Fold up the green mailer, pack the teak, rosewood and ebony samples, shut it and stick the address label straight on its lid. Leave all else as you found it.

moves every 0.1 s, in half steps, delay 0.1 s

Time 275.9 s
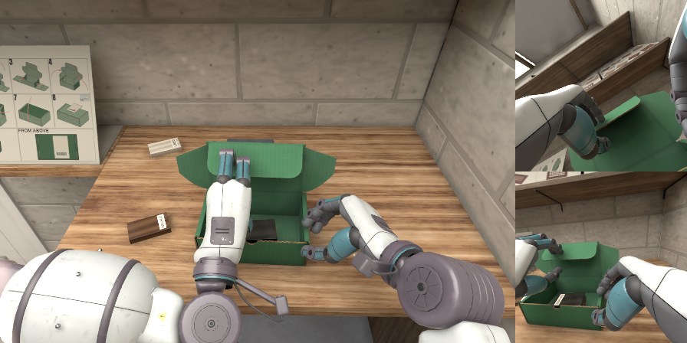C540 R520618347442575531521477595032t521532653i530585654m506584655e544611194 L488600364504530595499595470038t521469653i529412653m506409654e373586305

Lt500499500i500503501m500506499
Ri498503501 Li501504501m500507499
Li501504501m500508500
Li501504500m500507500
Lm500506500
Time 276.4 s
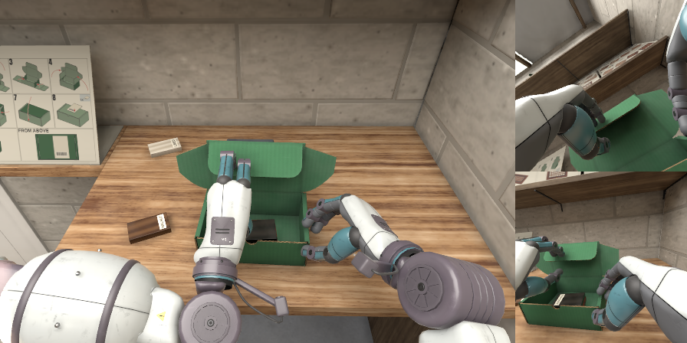C540 R520618347442575531521477595032t521532653i530585654m506584655e544611194 L488601364504530595499595470033t521468653i530416655m506413655e373586305

Ri498502501 Li500501500m500506499
Lm500506499
hold
hold
Lm500503499
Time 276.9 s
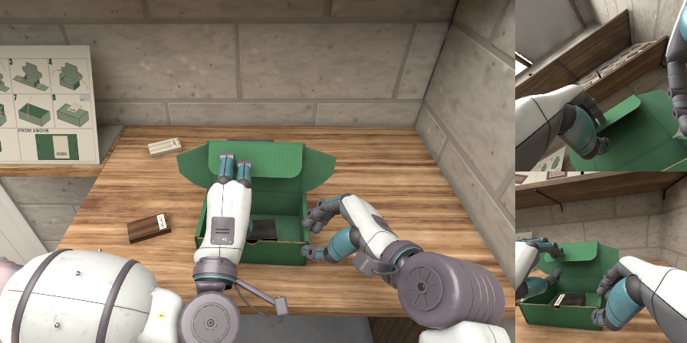C540 R520618347442575531521477595032t521532653i530584655m506584655e544611194 L488601364504530595499595470031t521468653i530417655m506417655e373586305

R504516500 L502500503497500499500
R524488489493500500500 L501472494491500501500e492488510
R548456482490496504500i499500500m500499500 L500442488481500500500e486480516
R565426494487490513500t500501500i500497499e566464529 L500422496472498501500m500501499e484472520
R569422511482484521500t500502500i501496499 L494426494468500502500m500499500e485474517
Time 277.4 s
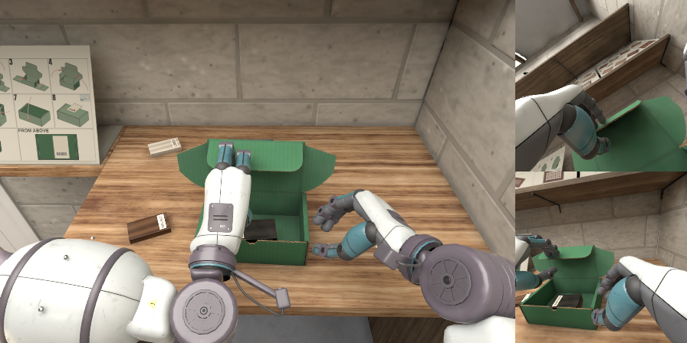C540 R526612345440575527519481596032t521532653i529586655m506583655e548609194 L488593363504539592499592461029t521468653i530417655m506419654e371584307

R568426525480480525500t500503499i501496499m500499499 L475448464479500501500m500498500e473488503
R566430534481478526500t500501500i501499500m500499500 L456476431490500499500m500497501e460504485
R558436546485482521500t500502500i500499500m500498500 L448494433491504494500e447506477
R547444563489488516500t500505499i500498499m500498499 L450496458484508486500e437498479
R529464583494494509500t500500501i500499500m500500499 L453502482477510482500e431490480
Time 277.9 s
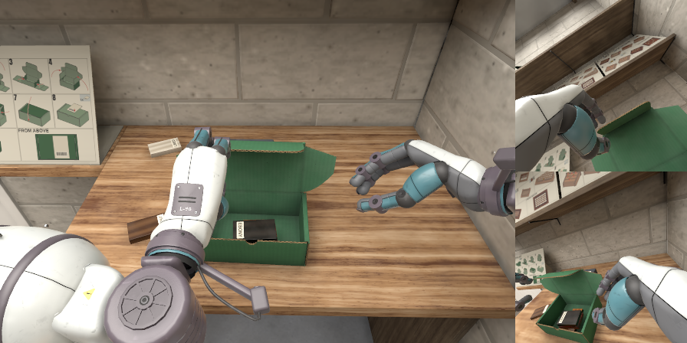C540 R543591354422562505505498600025t522536653i530581654m506581654e566596219 L479583351508554583500584445031t521468653i530417655m506416654e359581306

R513484598497498502500t500498500i500501500m500501500 L457506496473512479500e429484481
R495502603i500501501 L460506504472512478500e424478482
R481514593t500499500 L459506507471514476500t500499500e420472482
R482516557 L458508505471514476500e416466480
R491508520 L458506505471514476500
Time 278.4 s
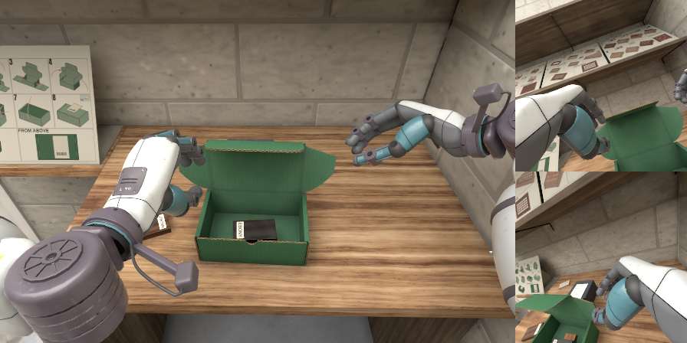C540 R542590377421561502503500600027t521534653i530582655m506582654e563589242 L469585351530570565508566425030t521467653i530417655m506416654e340575301

L460504504471514476500
R501504497 L460506504469514477500
L458508508470514479500i500501500m500501500
L459508510472514478500e418438476
L459508510471514476500
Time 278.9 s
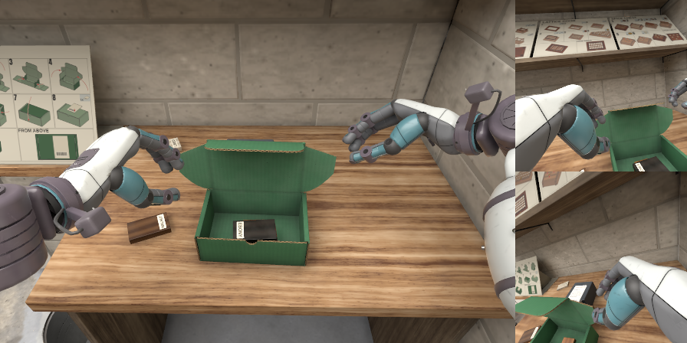C540 R542590377421562503504499600027t521534653i530582655m506582654e563589241 L460587351551576541509542410029t521467653i530417655m506417654e319562295

L460508509471514476500
L460508509471516476500
L463510512471516476500
L465508515469514477500
L470508519470514479500t500499500m500501500
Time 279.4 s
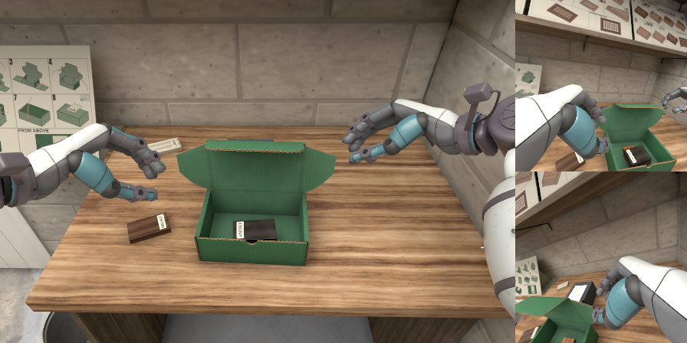C540 R542590377421562503504499600027t521534653i530582655m506582654e563590241 L451588352570570513503515401029t521467653i530418655m506417654e303547288

L469506529473512479500t500497500i500502500
L468504542479510482500t500499500i500501500
L474498571488506489500e496462517
L486494597t500501500
L508502609
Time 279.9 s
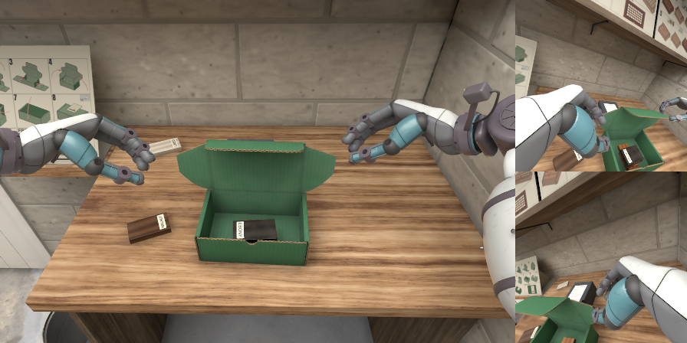C540 R541590377422562503504499600027t521534653i530582655m506582654e563589241 L445587366579561497497500400027t521466653i530419655m506418654e300537290

L525514598
L523512561
L508504523
hold
hold
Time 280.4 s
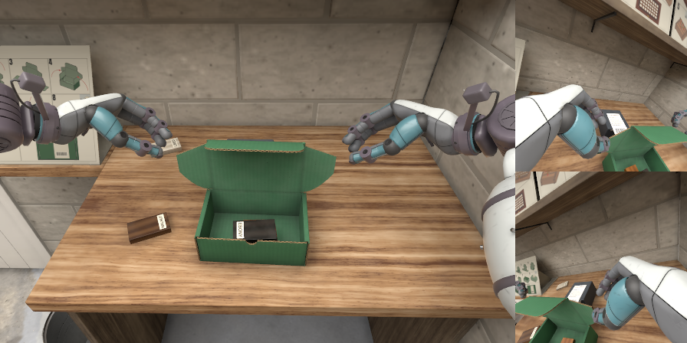C540 R542591377421562503504500600027t521534653i530582655m506582654e563589241 L448589380579561497496500400027t521466653i530419655m506418654e307538297

hold
hold
R501502502 L503504501
R501498502 L501504497
R501496502
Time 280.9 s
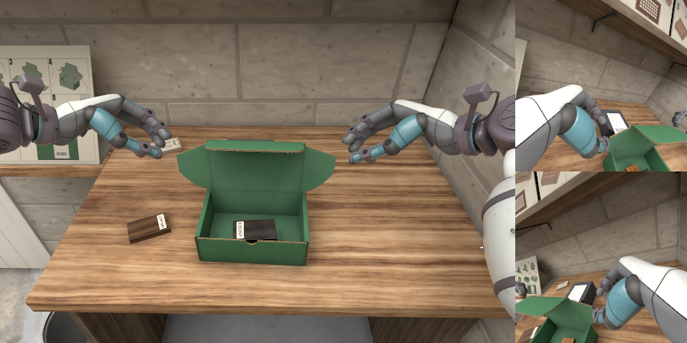C540 R542591377421562503504500600027t521534653i530582655m506582654e563589242 L449590379579561497497500400027t521466653i530419655m506418654e307539297

hold
L500502500
hold
R498502501 L503502501
R488510500 L513510501
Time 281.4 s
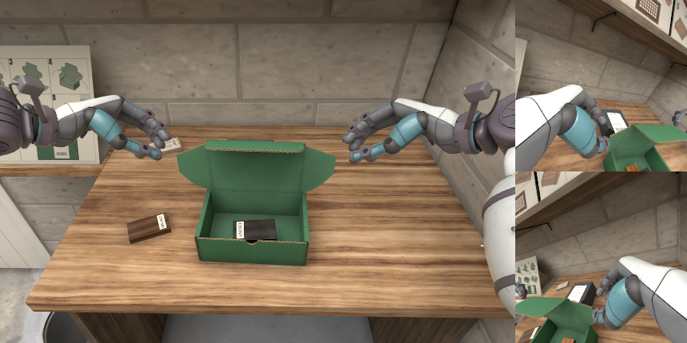C540 R542590377421562503504500600027t521534653i530582655m506582654e563589242 L449590379579561498497500400027t521466653i530419655m506418654e307539297

R474520500 L526522500500502500500
R466530498 L535530499e526522519
R464530499500502500500 L538528500e528524518
R467530500 L537528502e529528515
R468526499 L535528499500502500500e529530512
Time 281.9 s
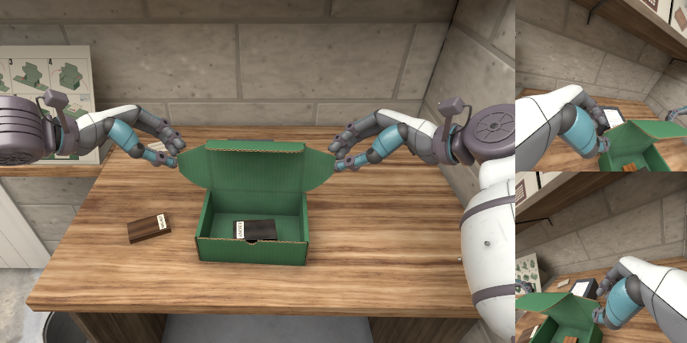C540 R534597377422562504504500600027t521534653i530582655m506582654e559593240 L457597379579561497496500400027t521466653i530419655m506418654e313545301

R478518500 L522518500
R490508499 L507508500
hold
Rt500501500i500498500m500499500 Lt500499500i500501500m500501500
Rm500500501 Lm500501500
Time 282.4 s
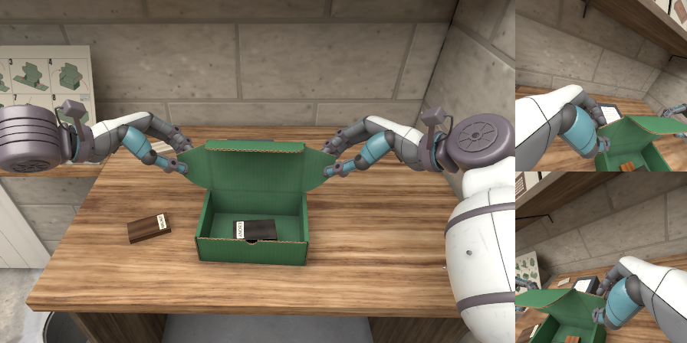C540 R531599377422562504505500600027t521534653i530581655m506582654e557595239 L459599379579561496495500400027t521466653i530419655m506418654e315547301

Rt500506499i500496499m500498500 Lt501494499i500504499m500502500
Rt500502500i500499500m500498500 Lt500498500i500502500
Rt500503499i500497499m500498499 Lt500496499i500503499
Rt500499500i500501500m500499500 Lt499502500i500499500
Ri500499500m500499500 Lt500499500i500501500
Rt500498500i500502500m500501500 Lt501493499i500504499m500503499
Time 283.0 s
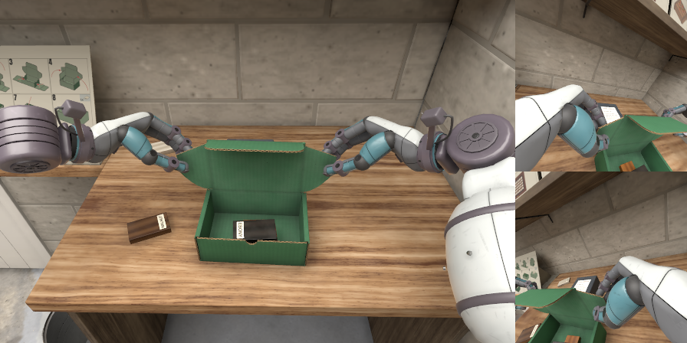C540 R531599377422562504504500600021t522538653i530578654m506579654e557595239 L460599379579561496495500400021t521463653i530422654m506420654e315548301

Rt500504499i500498499m500499499 Lt500500501i500501501m500502501
Rt500499500i500500501m500499500 Lt500501500i500499500m500501500
Rt500502501i500498501m500497501 Lt500494498i499504499m500503499
Rt500504500i500498500m500499500 Lt500501500i499500500m500501500
Rt500499501i500499500m500499500 Lt500495499i500503499m500502499
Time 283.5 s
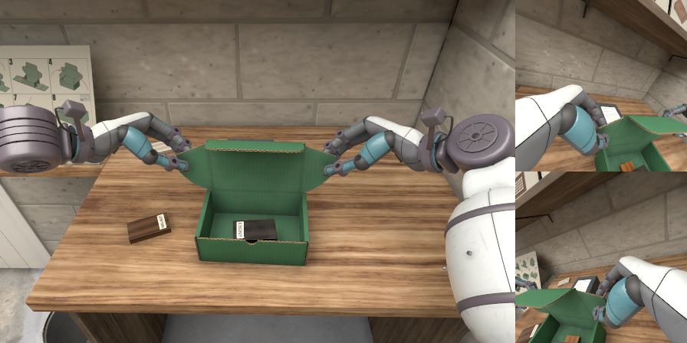C540 R531599377422562504504500600017t522539653i530577655m506577655e557595239 L460599379579561496495500400012t522457652i529426654m506424654e315548301

Rt500499500i500499500 Lt501492498i500505499m500503499
Rt500499500m500499500 Lt500503501i500498501m500500501
Rt500501500 Lt499507502i500499501m500501501
R499500498t500505499i500497499 Lt499501501i500499500
Rt500500501i500499500 Lt501489497i500506498m500503498
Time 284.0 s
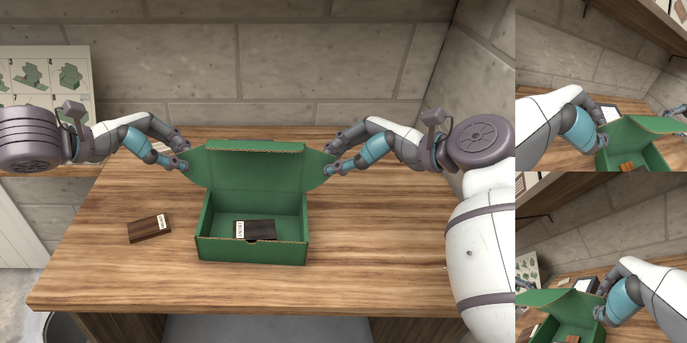C540 R531599377422562504504500600015t522540653i530575654m506577654e557595239 L460599379579561496495500400013t521459653i530426654m506425654e315548301

Rt500502500i500499500m500497500 Lt500500501i500499500m500501500
Rt500505498i500496499m500498499 Lt500502501
Rt500501500i500499500m500499500 Lt500498499i500501500m500501500
Rt500503500i500497500m500497500 Lt501486495i500508497m500505498
Rt500501501m500497501 L501500497t500502501i500498501m500500501
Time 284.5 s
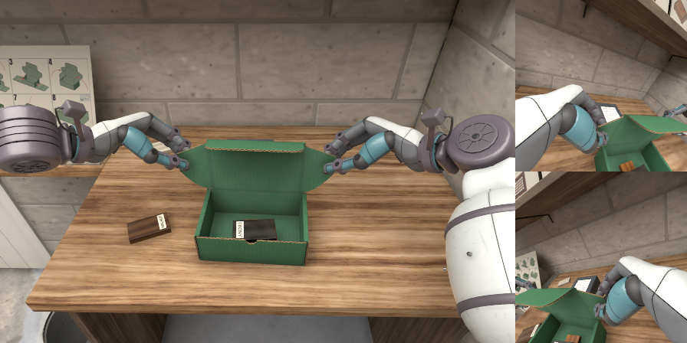C540 R531599377422562504505500600010t521543653i529572654m506574654e557595239 L460599379579561496495500400002t522451651i529429653m506428653e315548301

Rt500502500m500499500 Lm500498501
Rt501508498i500494498m500498499 Lt500499500i500501500m500499500
Rt500499500i500501500m499500500 Lt501486495i500510497m500505498
Rt500503499i500499500m500498500 Lt500501500i500499500m500500501
Rt500505498i500497499m500498499 Lt500504502i500497501m500498501
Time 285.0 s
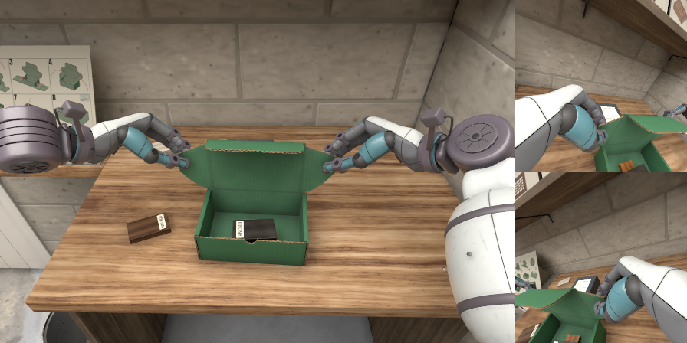C540 R531599377422562504505500600004t522546652i530570654m505572654e557595239 L460599379579561496495500400001t522450651i530429653m506430653e315548301

Rt500506498 Lt500498500i500502500m500499500
Lt501488496i500508498m500504498
Rt501505499i500496499m500499500
Rt501512496i500492497m500497499 Lt501486495i500509496m500505498
Rt502516495i500490496m500495499 Lt502486495i500510496
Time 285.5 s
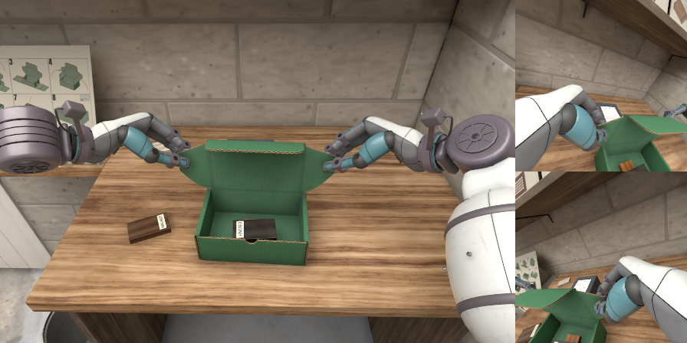C540 R531599377422562504505500600000t522549652i530568654m506569653e557595239 L460599379579561496495500400000t522449651i530430653m506431653e315548301

Ri500489496
R501500497500502500500t502515494m501495498 L499500498500498500500
R498500489500516500500t502516494i499488496 L502500489498486501500t501486495i499510497m501504499
R496502479498530501500 L505502478498470501500
R492502469500538500500 L507502470500462500500
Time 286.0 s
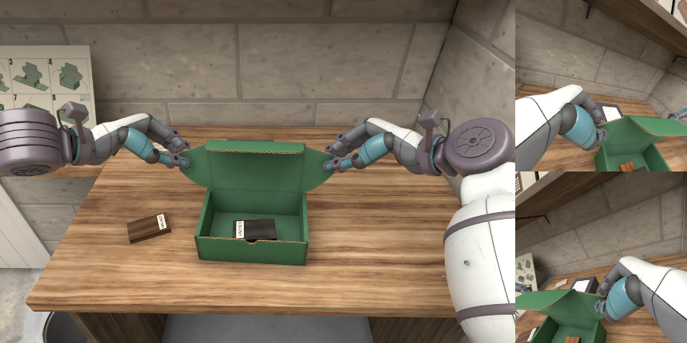C540 R531599376422562512515500599000t522550652i530568654m506569653e557598233 L460599378578562503505499400000t522449651i530430654m506431653e316553298

R490502469500540500500 L508502469502460499500
R487502473500540500500 L511502472502458499500e533568477
R485502476501540502500 L512502474500458500500t502485494i500511496m500506497
R479504475501540502500m500493497e428548451 L516502473500460500500
R474504474500540500500 L522504472500460500500
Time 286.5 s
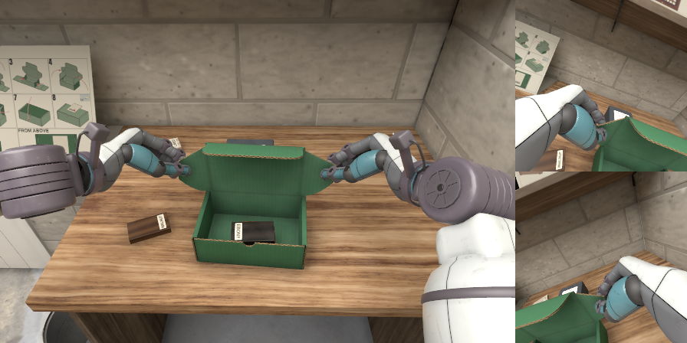C540 R529599370431561539549500587000t521550652i530567654m506570654e546608217 L461599372572562531540500408000t522449651i530430654m506431653e324570292

R468504475500540500500 L527502471500458500500
R465504479500540500500 L531502473501458502500e591570501
R463506483498540501500e405532478 L535502477501460502500e599564503
R460506485497538499500t502513495i500490496m500496498e435520480 L539504480500462500500t501488496i500510497m500503499e605560504
R466506491499526498500t500505499i500496499m500499500e469510484 L534504483500472500500t500495499i500504499m500501500
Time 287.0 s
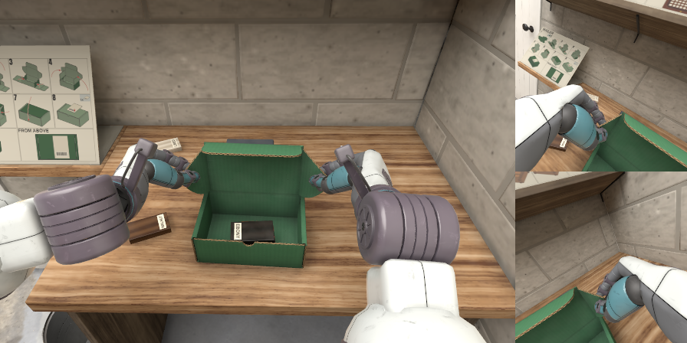C540 R523599365450561561577500564000t522550652i530569654m506567653e524617210 L466599366557561555570500429000t523449652i530428654m506432653e346587291

R475506494500514500500t499500500i500499500m500501501e491504489 L526506488499486503500t499500500i500501500m500499501
R482506497500506500500t499500500i500499500m500502501e506498491 L519504493499494503500i500501499m500498500
R483506496t499502499i500497499m500501500e509498492 L517506494t499497499i500503499m500499500
R484506494497502499500t499502499i500498499m500501500e503500493 L516506492t499497499i500503500
R481506493m500501500 L518506491500500500500t499498498i500502499m500498500
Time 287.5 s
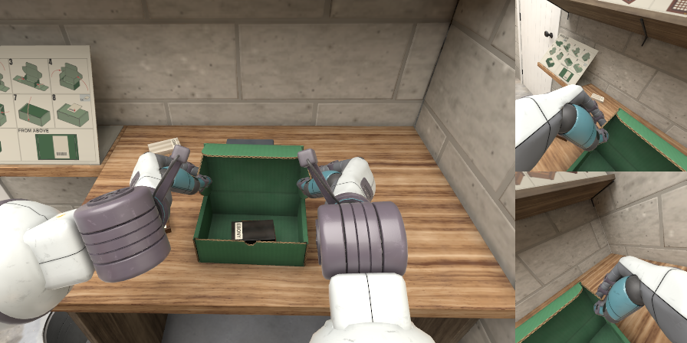C540 R519600363455561565582500557003t523547653i530571655m506568653e523618207 L470600364551561560576500435004t524453653i530425655m506431653e354591292

R480506494t499499499i500501499m500505500 L520504490t498501498i500499499m500495500
R482506495500498500500t498493499i500505498m500509500 L521506492t498507499i500497499m500492501
R486506497t498491500i500506499m500508501 Lt497509500i500498499m500493501
Rt498491500i500505499m500505501 L508504497t497510500i500499499m500495501
Rt500496501i500503500m500502501 Lt499505501
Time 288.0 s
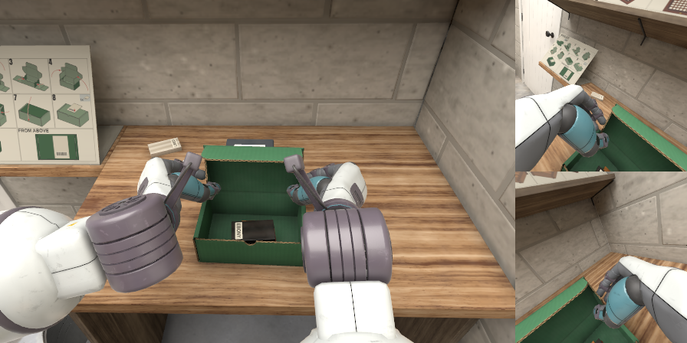C540 R516600361455561565582500557021t521538652i530580654m506578654e521618205 L473600362551561560576500435021t521462652i530418654m506423654e357593291

Lt500501501
R500500500m500501500 Lt501499501
Ri500499500 Li500503500
Rt500501500i500498501
hold
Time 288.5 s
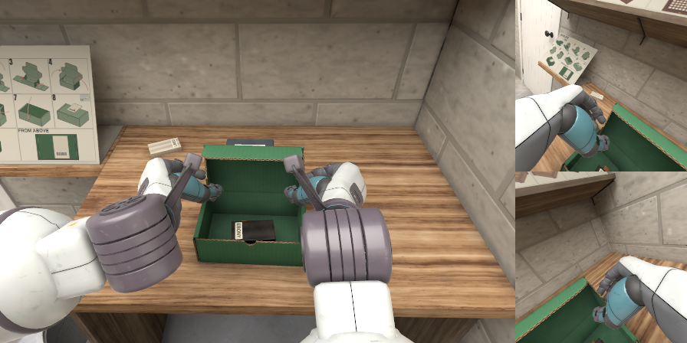C540 R516600361455562565582500557023t521537653i530582654m506579654e521618205 L473600362551561560576500435023t521463653i530417655m506422654e357593291

Ri500497500 Li499504499e506514484
Le516536459
Ri500497500 Li500504499e526550441
Le531552433
L502500499500500500500i500504499e534550431
